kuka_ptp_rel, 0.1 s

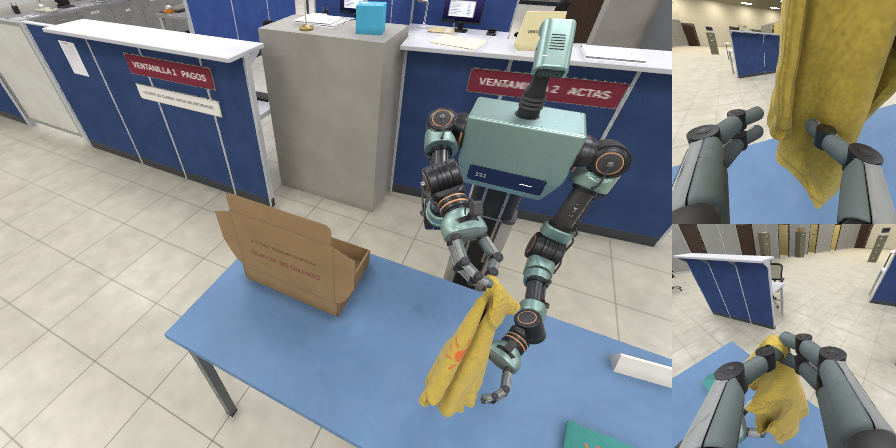R joints 58 -17 90 20 -84 69, 713 1 610, 73 59 -34, 64 -77 3, 0, tips 0 -7 146, 12 3 147, -12 1 146. L joints 15 -9 78 52 -26 28, 709 77 224, 90 -41 -17, -42 -91 -1, 45, tips 0 32 146, 12 -30 147, -12 -31 147. Torso joints 829. Base. Camera 1195 -53 1122, -66 -35 -67, -45 89 -2

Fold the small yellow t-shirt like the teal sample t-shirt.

R: PTP_REL {A1 -0.02, A2 -0.04, A3 0.08, A4 -0.05, A5 -0.05, A6 0.00}
R: GRIP(0.1)
L: PTP_REL {A1 0.15, A2 0.05, A3 -0.22, A4 0.19, A5 0.06, A6 -0.14}
L: GRIP(45.9)
